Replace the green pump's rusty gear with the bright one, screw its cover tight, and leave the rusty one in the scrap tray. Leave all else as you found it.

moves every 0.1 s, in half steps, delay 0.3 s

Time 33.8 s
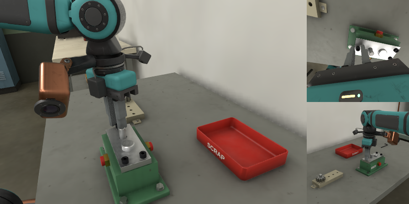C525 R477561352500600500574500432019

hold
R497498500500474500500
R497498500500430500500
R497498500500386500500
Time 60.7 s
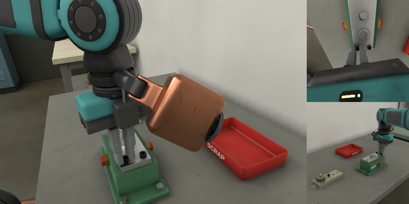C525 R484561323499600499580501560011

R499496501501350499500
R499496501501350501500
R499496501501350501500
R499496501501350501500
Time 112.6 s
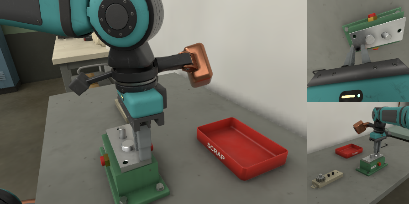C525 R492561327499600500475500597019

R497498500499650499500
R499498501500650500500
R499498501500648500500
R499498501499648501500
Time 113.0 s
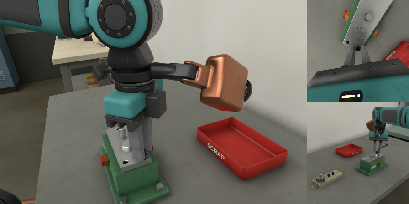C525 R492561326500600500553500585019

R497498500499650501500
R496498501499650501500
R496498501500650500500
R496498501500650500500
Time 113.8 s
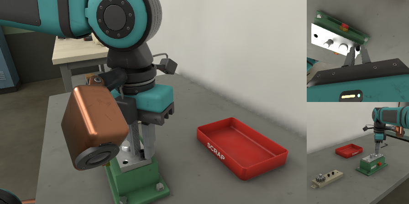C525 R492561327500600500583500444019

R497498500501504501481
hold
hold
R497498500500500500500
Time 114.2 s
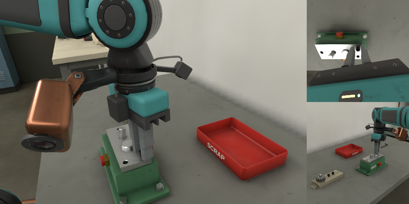C525 R492561327500600500558500419019

R497496500500476500500
R497496500500432500500
R497496500500388500500
R497496500500362500500
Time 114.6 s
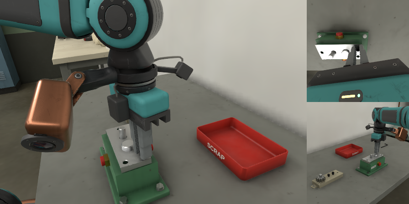C525 R492561327500600500558500418012

R497496500499350499500
R497496500499348499500
R497496500500346497500
R497496500501346499500
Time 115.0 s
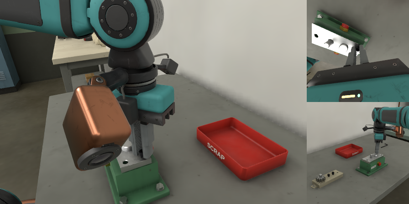C525 R492561327499600500592501462012

R497494500501344499500
R499494499501344499500
R500494500501344499500
R500494500501346499500
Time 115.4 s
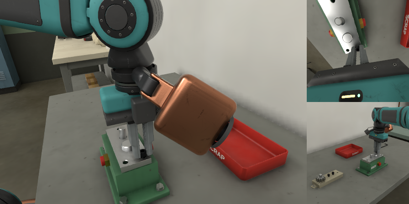C525 R492561327499600500591501542012

R500494500501346499500
R500494500501346499500
R499494501501344499500
R499492501501344499500
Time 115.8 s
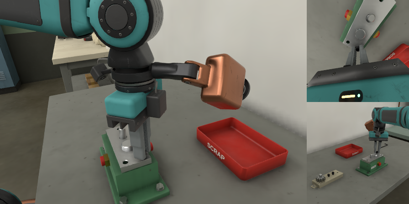C525 R492561327499600500529501596012

R499492501501344499500
R499492501501344499500
R499492501503346500500
R499492501501346501500
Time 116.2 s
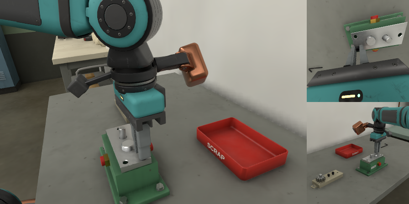C525 R492561326500600499449500586012

R499492501501346501500
R499492501500344500500
R499492501500370500500
R499496501500414500500
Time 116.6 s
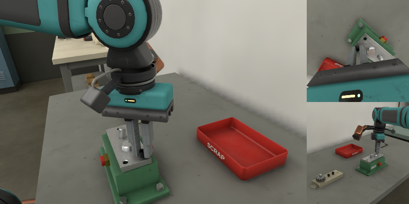C525 R492561326500600500402500520012

hold
hold
R497498500500494500500
hold
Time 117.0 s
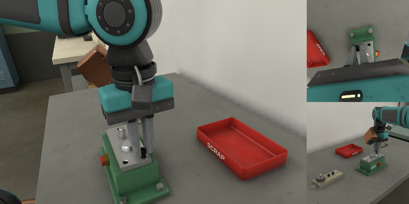C525 R492560327500600500410500457012

hold
hold
R496488501
R496476501
R497458500
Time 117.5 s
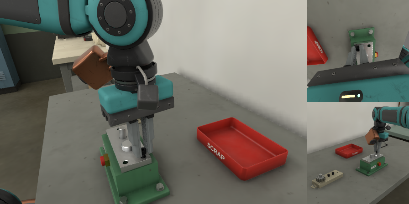C525 R492560327500600500412500453012

R498446504500508500500
R494434524500542500500
R489432548500582500500
R483448574500610500500
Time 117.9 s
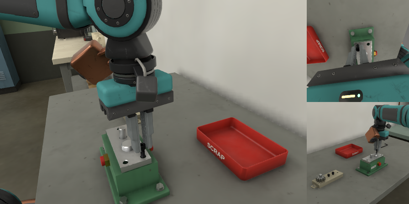C525 R492557327500600500412500453012

R479472591500622500500
R479492602501624499500
R480502607501626499500
R478506608501626499500
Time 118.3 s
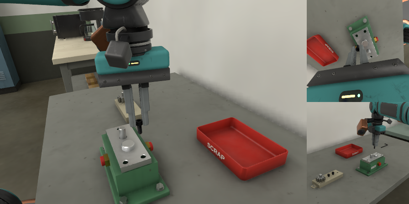C525 R491548334500600500400500492012

R478508611501626499500
R478508611501626499500
R478508611501628499500
R477508609501628499500
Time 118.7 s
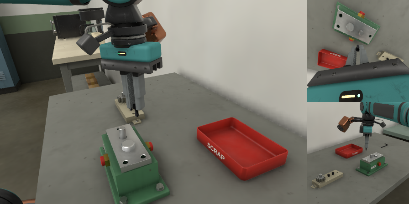C525 R488548350500600500417500556012

R477508609500628500500
R478508608500626500500
R478508608500626500500
R478510608500626500500
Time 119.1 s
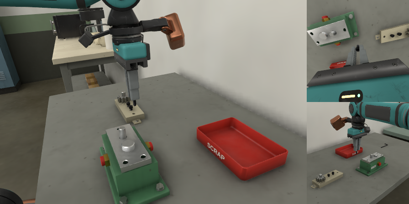C525 R486550367500600500471500596012

R479516605500628500500
R479538594500632500500
R483560577500628500500
R489574550500606500500
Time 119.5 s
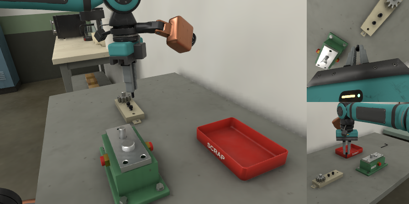C525 R483551384500600500538500593012

R494572527500578500500
R495550510500546500500
hold
R497508500
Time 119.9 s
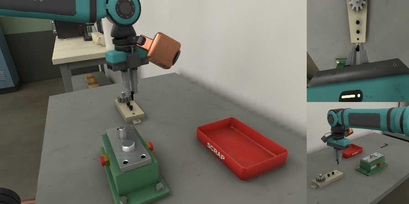C525 R481560395500600500586500551012

hold
hold
hold
R499510499
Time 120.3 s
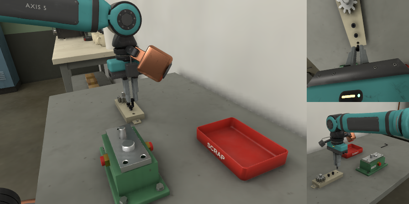C525 R480565396500600500592500539012

R499524499
R499532499
R499532499
R499526499
R500522500
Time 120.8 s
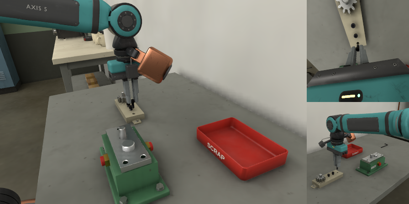C525 R480567396500600500592500539012

R499522499
R499520499
R499514499
hold
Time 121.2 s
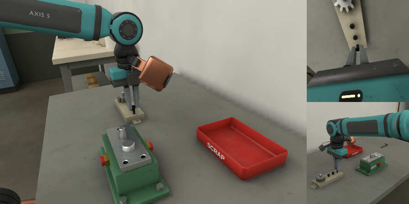C525 R481572396500600500592500539012

hold
hold
R497500500500500500510
R497500500500500500508
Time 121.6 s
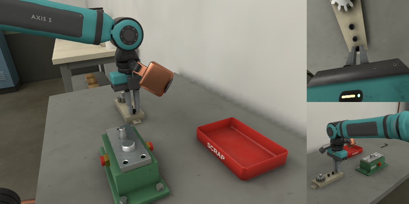C525 R481574396500600500592500539012

hold
hold
R499492499
R499472499
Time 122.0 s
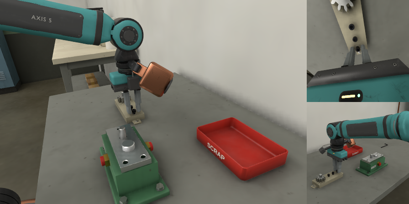C525 R481575396500600500592500539020

R499446499500500500540
R499412499501500499540
R499390493500500500540
R501394465500500500534
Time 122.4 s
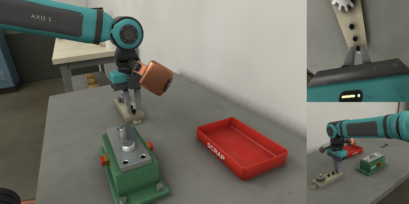C525 R481573396500600500592501539020

R501412432
R503444398
R503466377
R503482366
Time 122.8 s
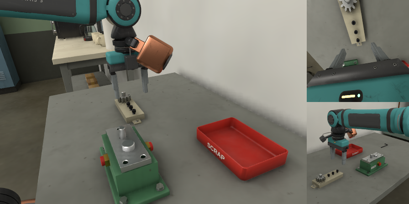C525 R481558393500600500592500539076

R505488361
R505492359
R505494359
R504494357
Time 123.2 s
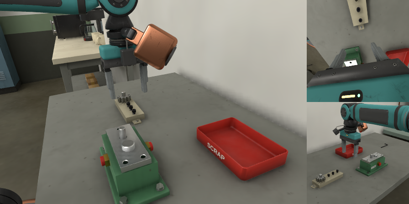C525 R481552375500600500592500539076

R502498361
R501522378
R501550402
R501566438
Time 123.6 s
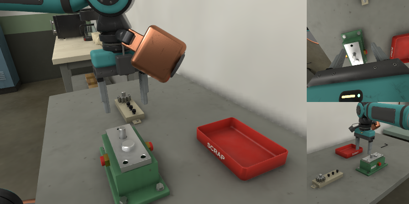C525 R482551354500600501592500539076

R501568465
R498556486499500499500
R497542494
R497526500
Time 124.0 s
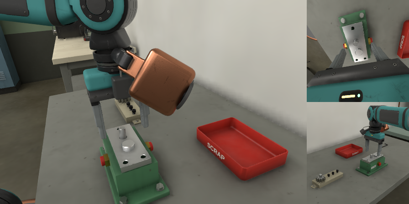C525 R483558339499600500592500539076

hold
hold
hold
hold
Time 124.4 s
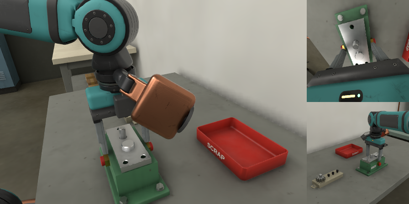C525 R483565338500600500592500539076

R499498499500500500460
R499498499500500500460
R499498499500500500460
R497498500500500500490
R497496500500500500490
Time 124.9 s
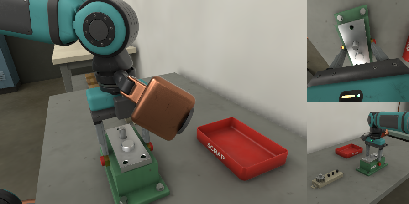C525 R483565338500600500592500539071

R497492500500500500490
R497484500
R499472501
R499458501
R499434501
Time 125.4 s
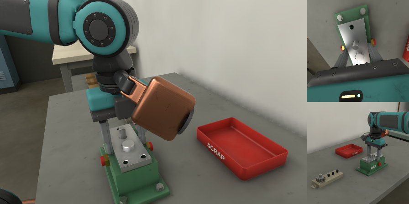C525 R483565338500600500592500539058

R501412504
R520406522
R543416545
R568446573
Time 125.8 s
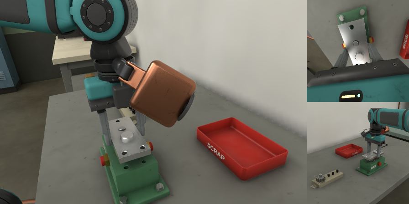C525 R483559338500600500592500539058

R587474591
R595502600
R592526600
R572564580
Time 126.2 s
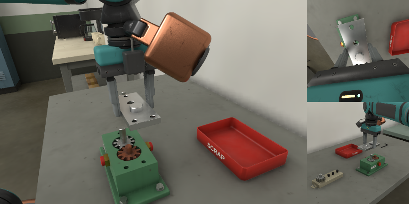C525 R490547345500600499592500539058

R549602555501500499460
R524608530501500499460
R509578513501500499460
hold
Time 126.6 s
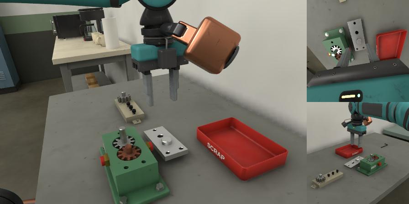C525 R504552359499600499592501539048

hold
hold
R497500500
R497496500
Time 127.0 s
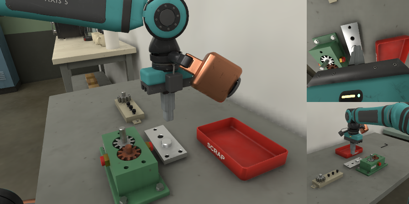C525 R506564362500600500592500539000

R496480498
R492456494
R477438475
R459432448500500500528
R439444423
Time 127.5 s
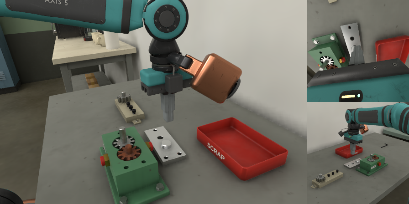C525 R506564362500600500592500539000

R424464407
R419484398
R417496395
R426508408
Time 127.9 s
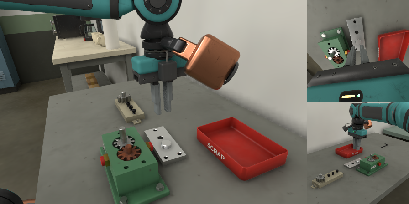C525 R501555356500600500592500539025

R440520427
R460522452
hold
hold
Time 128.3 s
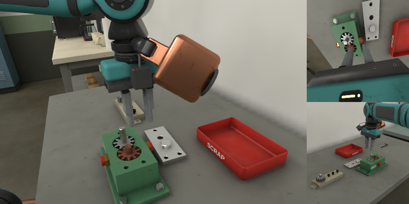C525 R489554340500600501592500539028

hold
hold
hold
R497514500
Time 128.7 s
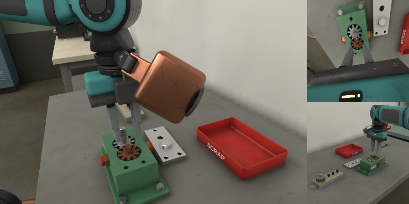C525 R485557334500600500592500539028

R497528500
R496536498
R497534500
R497530500
R497524500
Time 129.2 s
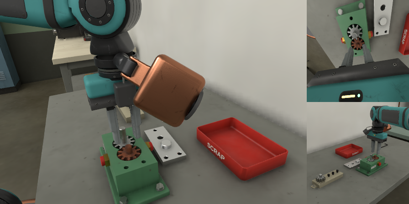C525 R485558334500600500592500539028

R497516500
hold
hold
hold
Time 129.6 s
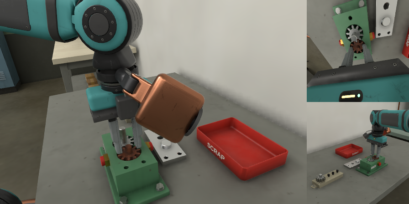C525 R485564334500600500592500539028

hold
R497498500500500500472
hold
hold
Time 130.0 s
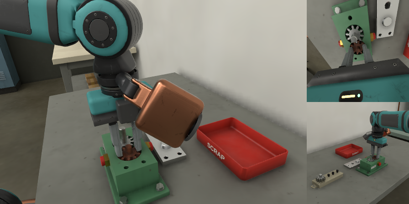C525 R484565334500600500592500539028

hold
R497496500
R497488500
R497476500
R497464500
R497450500
R499428501
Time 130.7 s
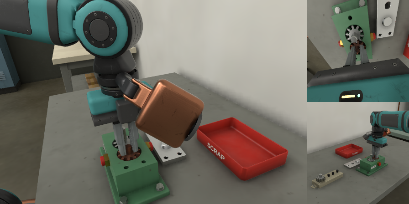C525 R484565334500600500592500539013

R505404503
R535402515
R568420528
R601456541
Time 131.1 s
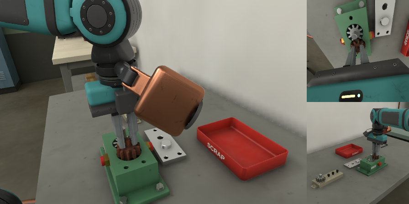C525 R485559334500600500592500539013

R620484551
R629502554
R631508557
R633516556
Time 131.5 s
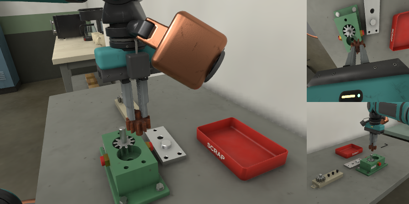C525 R493546337500600500592500539013

R630524555
R629536554
R622544552
R605542545
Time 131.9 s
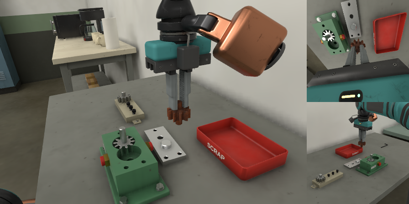C525 R513547345499600500592501539013

R584536537
R553522523
hold
hold
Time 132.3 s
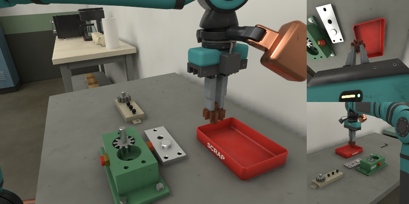C525 R533554353499600500592501539013

hold
hold
R499524501
R499548501
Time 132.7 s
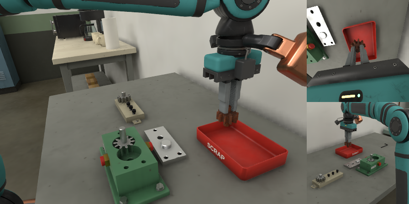C525 R540557356500600500592500539013

R499564501
R497564500
R497550500
R496536501
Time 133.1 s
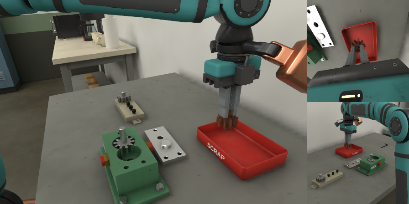C525 R540561356500600500592500539013

R497520500
hold
hold
hold
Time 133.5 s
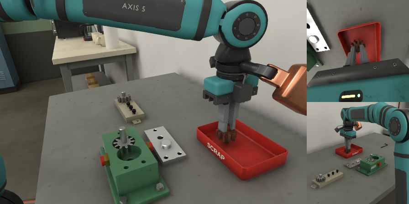C525 R540570356500600500592500539013

R497500500500500500515
hold
hold
hold
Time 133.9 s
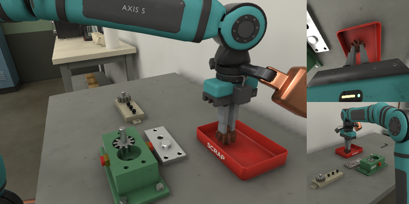C525 R540570356500600500592500539013

R497494500
R499478501
R497456503
R490422509
R476400519
